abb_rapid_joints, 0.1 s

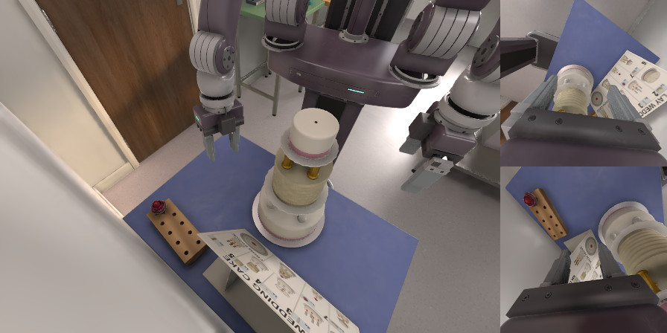R joints -2 27 14 106 8 25 -63, 467 -162 339, 13 6 -99, -85 53 -8, 52. L joints 7 9 15 121 1 35 -90, 368 224 398, 2 -1 -100, 99 14 1, 94. Torso joints 830. Base. Camera 760 67 765, -53 -28 -80, -47 88 0
T_ROB_R: MoveAbsJ [-1.9,27.2,14.0,106.4,7.8,24.9,-63.4], vmax, fine, tool0;
T_ROB_R: g_MoveTo 51.9;
T_ROB_L: MoveAbsJ [7.0,8.7,14.8,120.9,1.2,34.7,-89.9], vmax, fine, tool0;
T_ROB_L: g_MoveTo 93.7;
Set_torso [829.8];
Set_base [0.0,0.0,0.0];

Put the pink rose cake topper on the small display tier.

T_ROB_R: MoveAbsJ [2.0,31.6,15.7,103.6,11.0,19.2,-60.9], vmax, fine, tool0;
T_ROB_R: g_MoveTo 56.9;
T_ROB_L: MoveAbsJ [6.8,8.7,14.9,121.0,0.9,34.6,-89.5], vmax, fine, tool0;
T_ROB_L: g_MoveTo 93.4;
Set_base [-0.1,0.0,0.0];
